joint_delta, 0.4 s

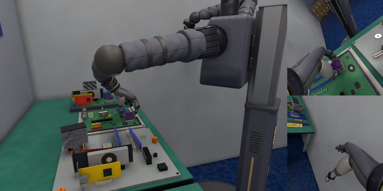R joints 3 126 1 122 101 -44 39, 461 -353 293, 0 0 -100, 100 0 0, 96, tips 15 -12 123, 21 106 124, 4 106 125, -13 107 122, -28 104 102. L joints 79 63 -98 101 120 -75 -99, 399 262 34, 0 0 -100, 61 79 0, 31, tips 15 -23 125, 23 -69 125, 6 -70 125, -10 -43 56, -22 -42 51. Torso joints 664. Base. Camera -202 921 388, 59 -76 -29, -80 -60 -3

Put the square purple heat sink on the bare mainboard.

R499500501500500500500500 L490494498490495505494485t503472491i498516496m500514495r500501500l501500500 B500500500
